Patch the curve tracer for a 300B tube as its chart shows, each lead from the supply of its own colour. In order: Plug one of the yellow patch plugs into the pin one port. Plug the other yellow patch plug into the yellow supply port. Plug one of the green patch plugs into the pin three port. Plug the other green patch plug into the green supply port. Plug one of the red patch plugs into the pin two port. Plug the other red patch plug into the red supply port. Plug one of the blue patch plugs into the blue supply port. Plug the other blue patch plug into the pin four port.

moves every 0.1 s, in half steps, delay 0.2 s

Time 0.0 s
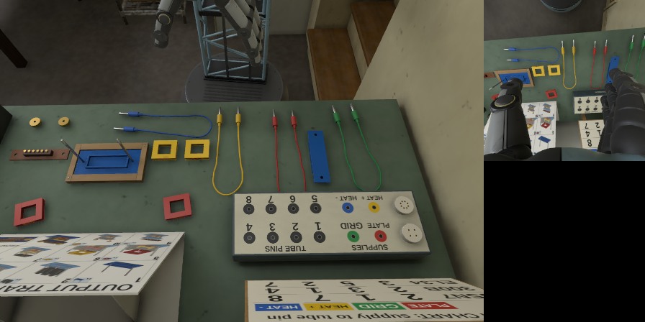C561 R481595367499600500599501489152t500408676i530590678m500590678r470590678e471445449

hold
Ri500503499r500503499
Ri500513494r500513494
Ri500520490r500520490
Ri500528482r500528482
Ri500522485r500522485
Ri500515489r500515489
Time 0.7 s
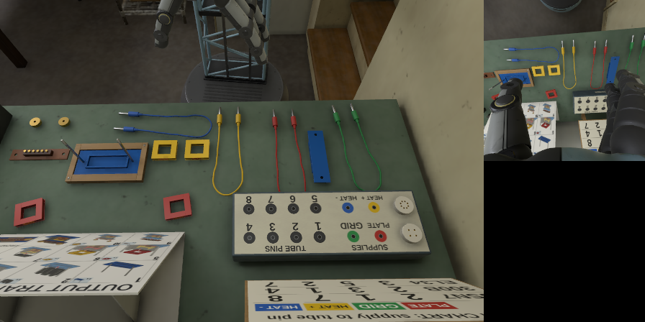C561 R481595367499600500599501489152t500408676i530605671m500590678r470605671e471445449

Ri500507494r500507494
hold
hold
R501500502500512500500t500504500m500497500
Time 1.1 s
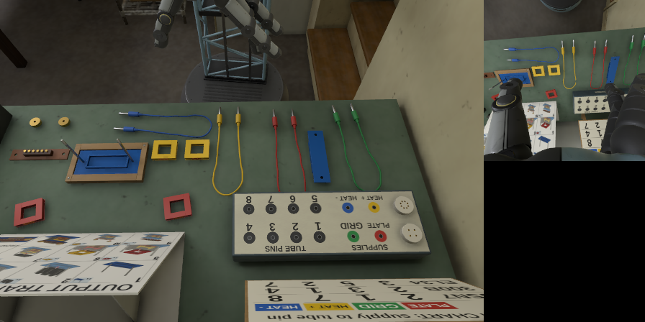C561 R481595367499600500599501489152t500407676i530623659m500590678r470623659e471445449

R503500501503530501500t500507500m500493500
R508500503503552501500t500510500m500490500
R508500503504574503500t500511500m500490500
R509500505505586502500t500510499m500490499
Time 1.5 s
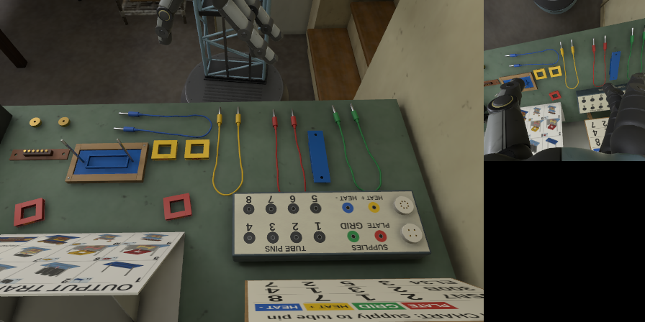C561 R481595367499600501598501479152t500411676i530620661m500587679r470620661e472445448

R509500505505590502500t500508499m500490499
R509502505504590505500t500506499m500489499
R510506506505590506500t500506500m500489500
R512514507505590506500t500507500m500489500
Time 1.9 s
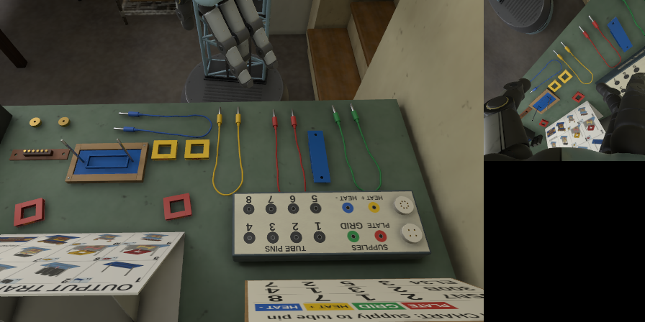C561 R483595368499600504562504422124t500424676i530620661m500571678r470620661e480445447

R511526508505590506500t500508500m500489500
R510540506504588509500t500508500m500489500
R511552508504588509500t500509500m500489500
R511566508504588509500t500509500m500488498
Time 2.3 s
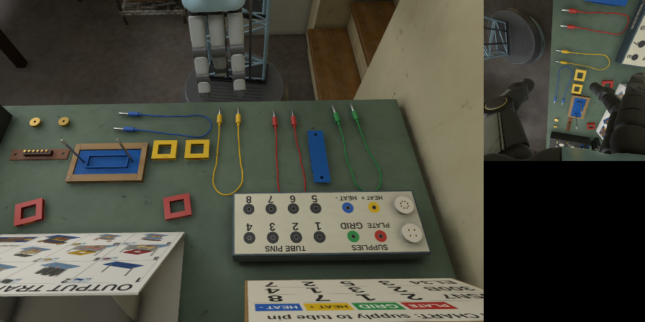C561 R485598369499600508509508401106t500430676i530620661m500560678r470620661e489447445

R511578508503586510500t500509500m500488493
R511586508503584512500t500509500m500488488
R511588508503584512500t500509500m500489485
R511590508502584513500t500509500m500490489e562566454
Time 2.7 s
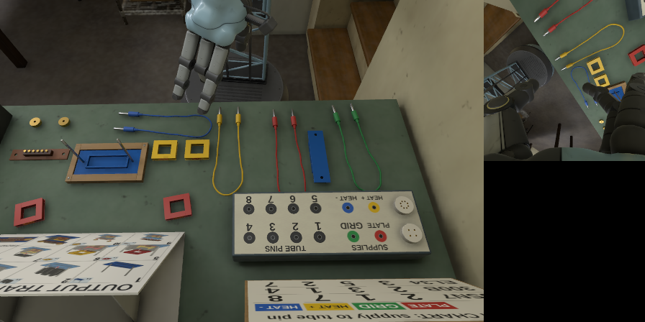C561 R488614371499599512440509421079t500440676i530620661m500543673r470620661e499455437

R511590508503582514500t500509496m500490494
R512594507502576513500t500511491m500490498
R510596506501566511500t500511486m500494499
R504586505502546508500t500511485m500496500
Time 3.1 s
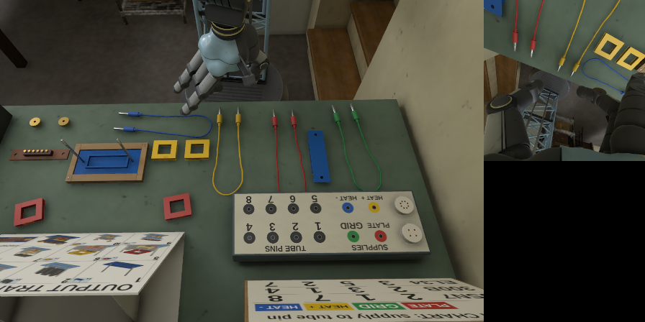C561 R491633373498599516404503471056t500451674i530620661m500530660r470620661e512469427

R504566503500522504500t500510489m500498500
R503540501t500509494
R499516503t500507499
Rt500506501
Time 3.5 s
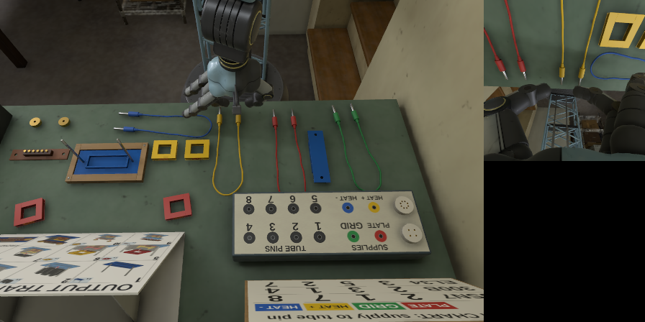C561 R492650374498598518400498499036t500465658i530620661m500525660r470620661e518483419

Rt500500502m500499500
R500500500500500500500t500504500i500503497m500499500r500503497
R501512502511502504500t500503500m500500501
R501530506529504508500m500501500
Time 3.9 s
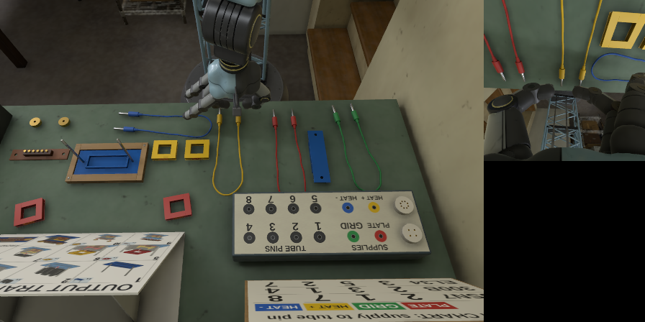C561 R492650374498598517400498498030t500471658i530620661m500524660r470620661e518484418

R503558507537504511500i500503497r500503497
R501580506533502513500
R499578507522502509500i500503497r500503497
R499560503i500503497r500507494
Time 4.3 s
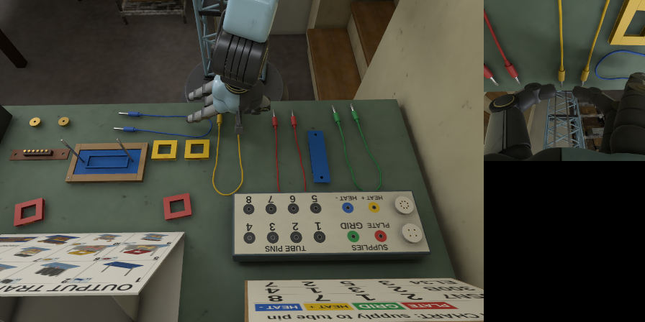C561 R492659375493593536400492500028t500473658i530619662m500524660r470619662e524497414

R500536500i500503497r500507494
Ri500505496
Rt500498503i500506495m500500501
R496520500502500499500t500497504i500506495
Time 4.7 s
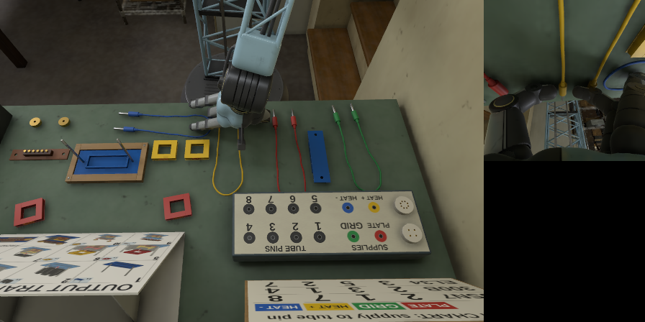C561 R492667376490590542401489500025t500476655i530618663m500524659r470623659e526512409

Rt500496505i500505495
Rt500495505i500502498m500501501
R496516500t500500504m500498501
R496510500t500502503m500496501
R496508502
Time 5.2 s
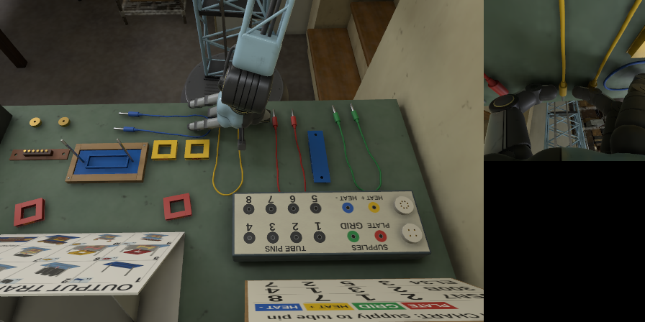C561 R492667376490590542401489500024t500476655i530623658m500524659r470625657e526512409

Rt500503502m500496500
Rm500496501
Rt500502502m500496501
Rt500502501m500496500
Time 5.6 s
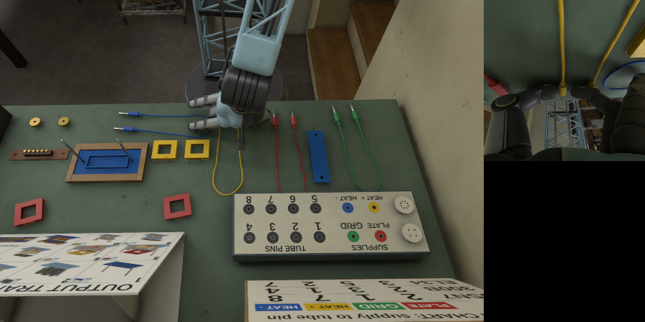C561 R492667376490590542401489500020t500477656i530622659m500521660r470625657e526511409

Rt500503501m500495500
Rt500503501m500495500
Rt500503501
Rt500503501m500501501
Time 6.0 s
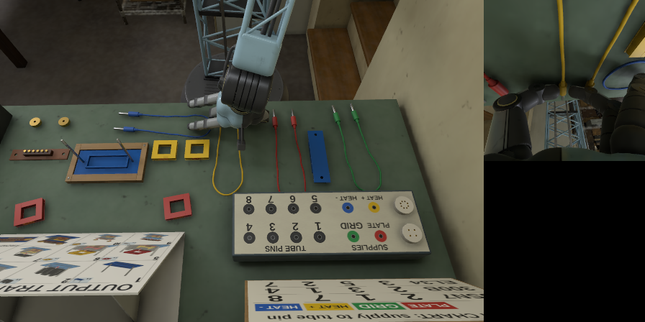C561 R492667376490590542401489500012t500480657i530622659m500516659r470625657e526511409

Rt500502499i500502498m500495497r500499501
Rt500508495i500498501m500484490r500496503
Rt500514491i500495504m500475483r500492506
Rt500515491i500493506m500474483r500492507
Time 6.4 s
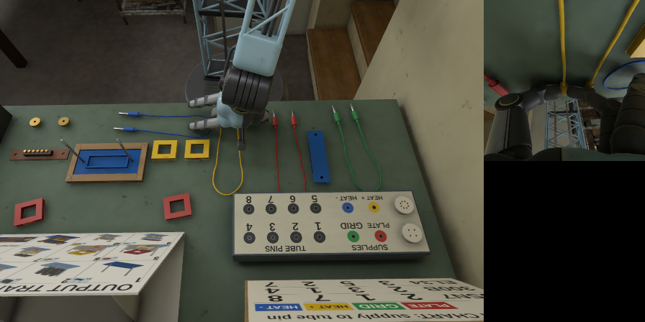C561 R492667376490590542401489500007t500483657i530622659m500513659r470625657e526511409

R496500502t500517490i500494505m500473482r500492506
R497482504i500494505r500492506
R501454497498500496500i500494505r500492506
R508420485489500496500t500515491i500495504m500476485r500492505
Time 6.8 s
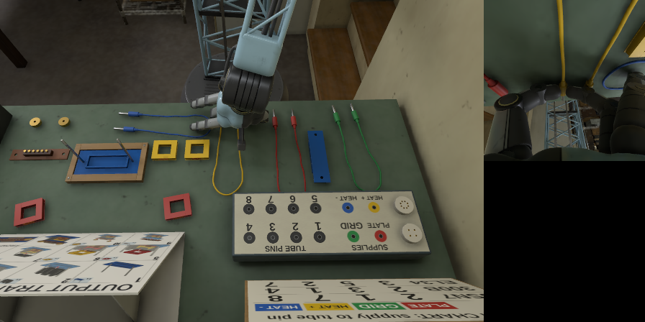C561 R492667376489590542401488500007t500482657i530615665m500512659r470616664e527511409

R520408464479498497500t500512493i500495503m500481489r500492505
R536418436465498497500t500508495i500495503m500486492r500492505
R545432418454498496500t500508496m500488493r500493504
R548438412447498497500t500509495i500497502m500486492r500496502
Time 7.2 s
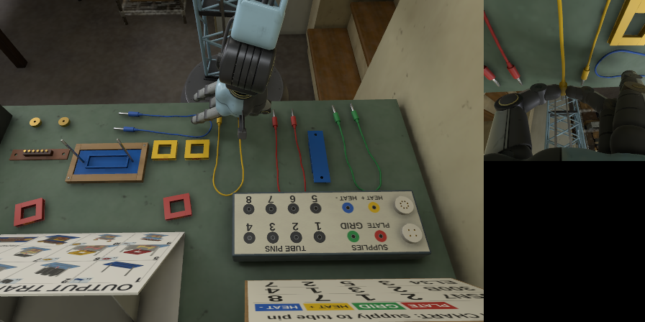C561 R494653372491593535400490500006t500482657i530607671m500512660r470606671e526498415

R548440412446498495500t500511494m500483490r500499500
R549442409446496495500t500512492i500499501m500481487r500499500
R548446408445496496500t500514491i500501499m500478485r500498501
R552454406443496497500t500516490i500503498m500475483r500497501
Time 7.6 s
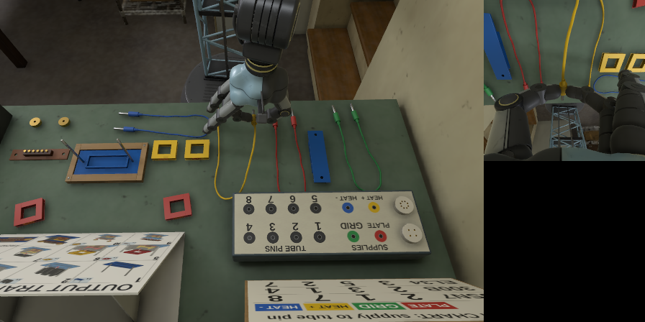C561 R502641356493600505400493501006t500482657i530604672m500512660r470600675e528481424

R550464407443498497500t500518488i500503498m500473480r500497501
R548476408445498496500
R545484409445498498500t500520488m500471480r500498501e432510466
R546492407443498497500e450536457
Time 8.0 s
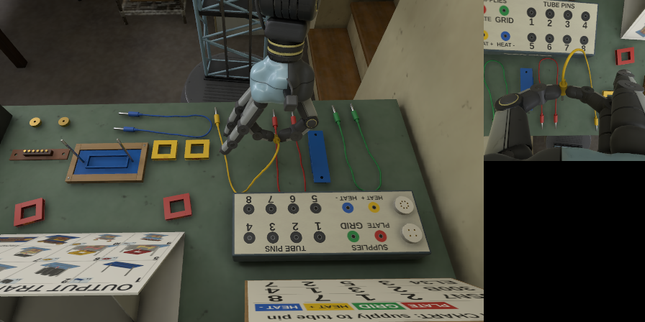C561 R513631335496594466400496500006t500482657i530602674m500512660r470597675e524473428

R555500402442496495500e468560449
R558506399440496496500
R554512400440498496500m500470478
R546532416446498495500
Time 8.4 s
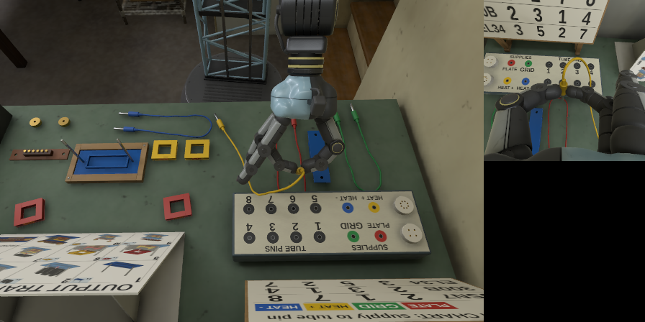C561 R525627312499571430400498499006t500483658i530605672m500512661r470595676e515479421

R535552434458498496500
R517560463474498497500
R506550486487498500500
R500530500
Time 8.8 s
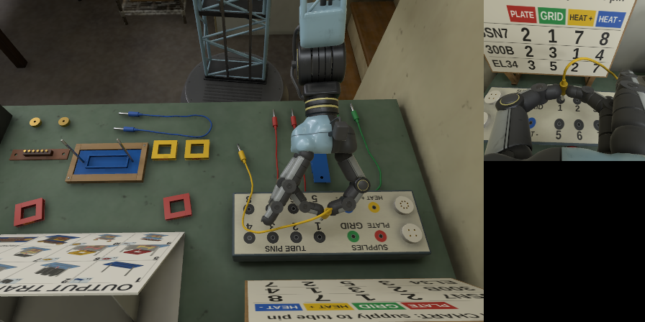C561 R535632293501542409400500498006t500483658i530605672m500512661r470595676e518501410

Rt500518488m500472480r500499500
Rt500514490i500501499m500476484r500497501
Rt500512493i500499500m500480488r500495502
Rt500511494i500507495m500483490r500509496
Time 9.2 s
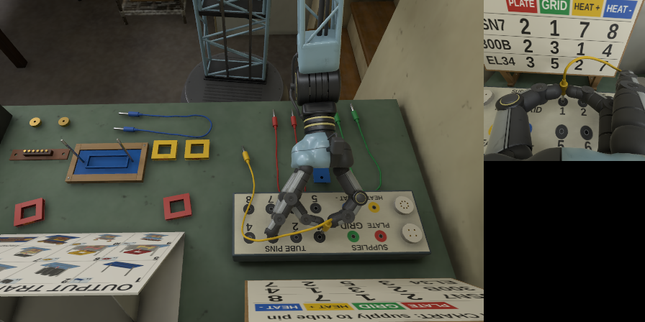C561 R536639292502537407400500498006t500483658i530605672m500512661r470595677e518511407

Ri500507495r500518490
Ri500507496
Ri500507495r500517489
Rr500516488
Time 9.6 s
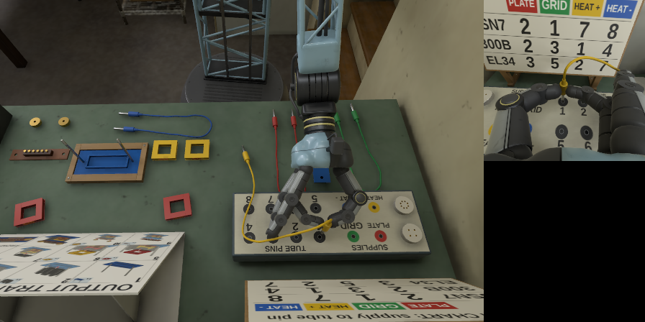C561 R536639292502537407400500498006t500483659i530604673m500512661r470600674e518511407

Ri500507495r500513490
Ri500507495r500510492
hold
hold
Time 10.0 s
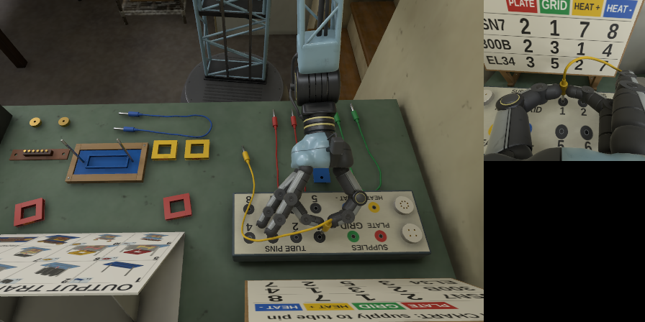C561 R536639292502537407400500498006t500483659i530605672m500512661r470618662e518511407

hold
R498504496504500500500
R499510494508500498500
R499514494
R499516498
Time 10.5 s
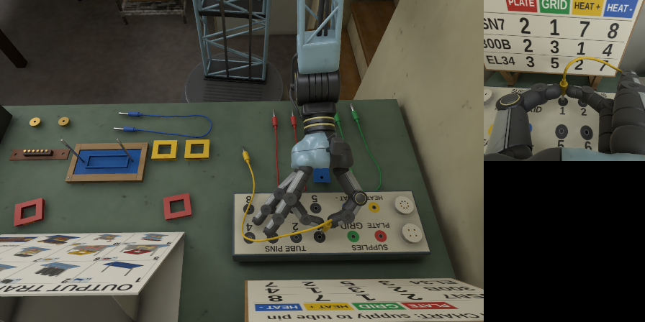C561 R535639291502538407400500498006t500483659i530608670m500512661r470626656e518511407

R501518502
R501516502501500502500e513514500
R499514503500500509500
R498510505499500516500
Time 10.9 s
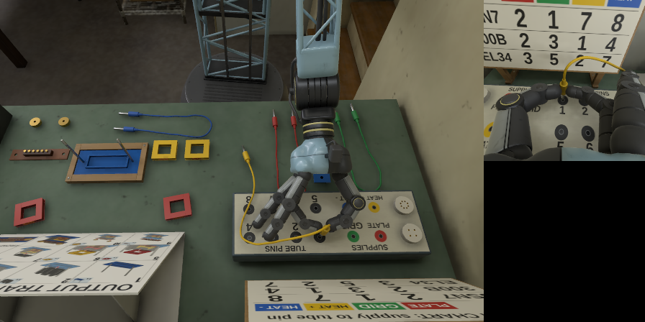C561 R535642291502540408400501498006t500483659i530608670m500512661r470626656e517513406

R498510505500500513500
R497510504
R496512500
R496512502500502500500
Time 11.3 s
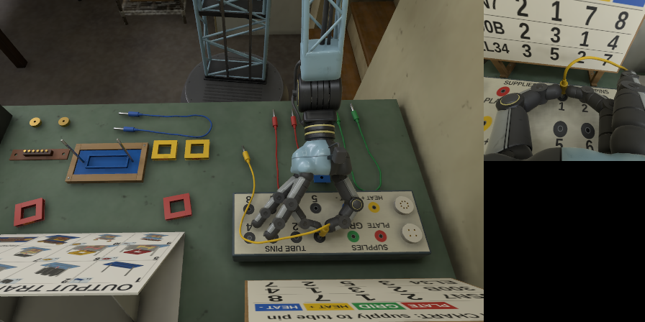C561 R536645291500540408400493497006t500483659i530608670m500512661r470626656e523515407

R496512502
hold
hold
hold
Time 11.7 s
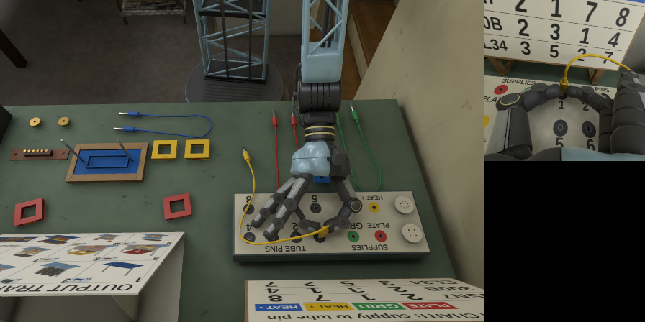C561 R535647291499540408400493498006t500483659i530608670m500512661r470626656e523517407

R497500499516500501500t500506497i500504498m500491495
R497496499532502502500t500499500i500501500m500499500
R496486497539504503500m500501500
R500478496539504503500t500499500
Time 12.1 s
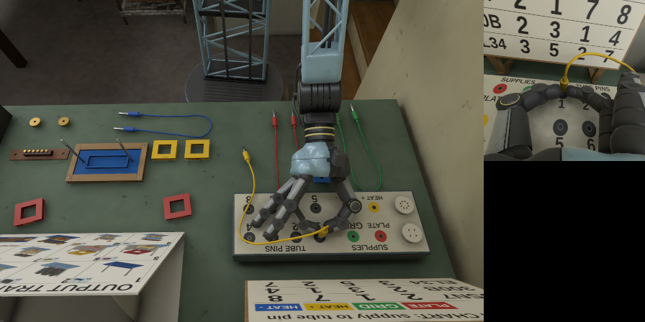C561 R535647291499543410400492498006t500483659i530608670m500512661r470626656e523515407

R504476494537502502500t500499500m500502500
R502478495535502503500t500498500i500503498m500504500
R500482496530502503500t500495499i500508494m500506499
R505480493525502501500t500497499i500507495r500499501
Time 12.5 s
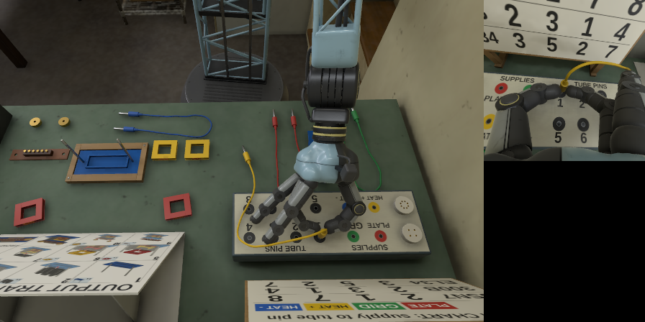C561 R535644291496566425400491498008t500482659i530608671m500513661r470626656e526506411

R504482494523502502500t500499499i500506495e592540538
R501486497521502503500i500512491e567538528
R500492500513502505500e536524514
Ri500510491e513512505
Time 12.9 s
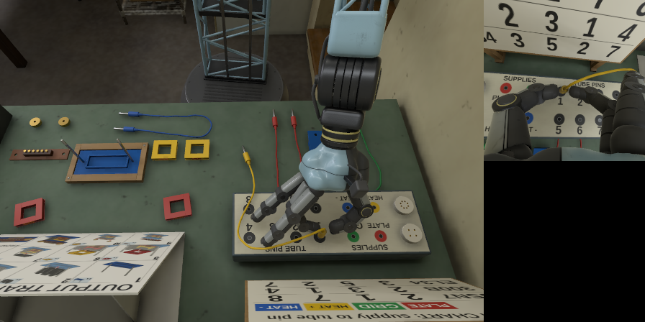C561 R535641290495579439400491497016t500479658i530613667m500518660r470625656e544510419

Ri500505496
Ri500505496
hold
R498500501
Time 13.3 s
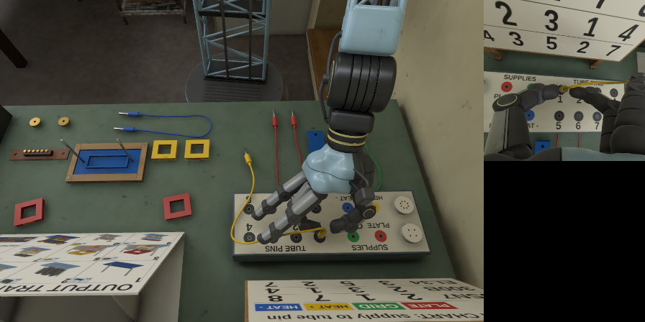C561 R535640290493583444401489498016t500479658i530620661m500519660r470625657e548513420

hold
hold
hold
R499500498t500502500m500498500
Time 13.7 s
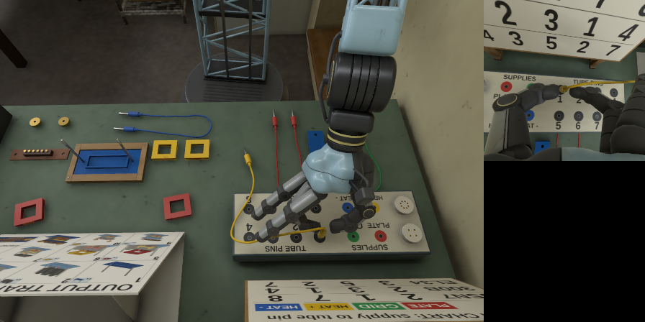C561 R535640290492582444401489498016t500479658i530625657m500519660r470625657e549513420

R497500495t500505500m500495500
Rm500495500
Rt500504500m500495500
Rt500503500m500495500
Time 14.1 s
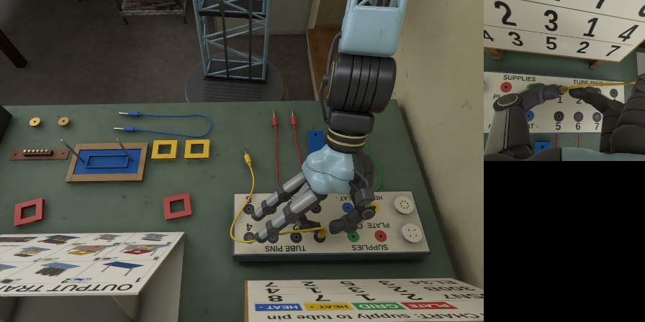C561 R535640289492582444401489498015t500480658i530625657m500518660r470625657e548513420

Rt500503500m500495500
R500508500t500502498i500499501m500494496r500499501
R497518499t500511494i500495504m500482489r500494505
R497524499t500517489i500493506m500473481r500493506
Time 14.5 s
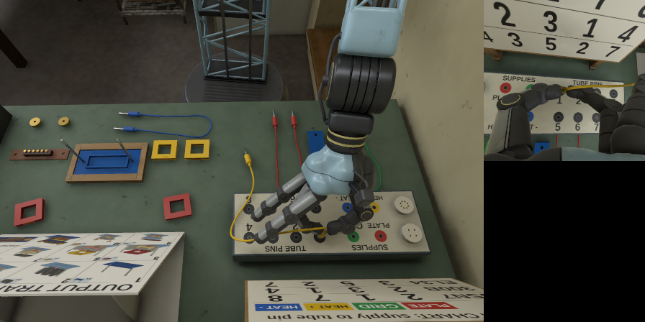C561 R535640289492582444401489498006t500484658i530625657m500513661r470625657e548513420

R499528498t500519488i500493506m500472481r500492506
R496530497t500520487i500492506r500492506
R496530500i500492506r500492506
Ri500492506r500492505
